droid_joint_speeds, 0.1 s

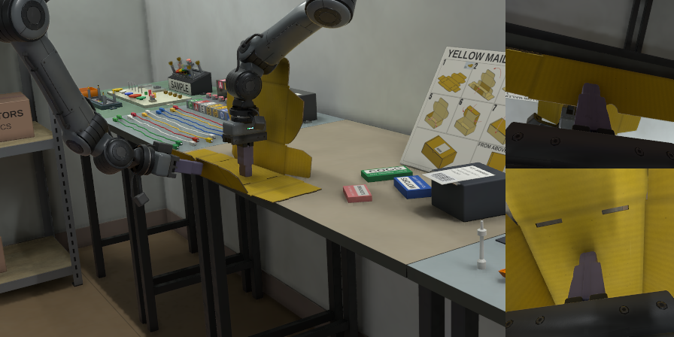R joints 45 -6 -104 65 -62 -33 81, 263 92 835, -5 2 -100, -97 23 6, 0. L joints -53 -8 4 86 -25 34 -23, 147 138 865, 92 -23 -33, 24 97 -1, 0. Torso joints 631. Base. Camera -969 -1135 1327, 69 67 -27, 68 -73 -7

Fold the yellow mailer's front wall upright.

[0.12, 0.11, 0.23, 0.40, -0.38, -0.03, 0.28, 0.57, -0.35, 0.08, 0.22, 0.77, -0.01, -1.30, 0.53, 1.00, 0.001, 0.000, 0.000, 0.00]
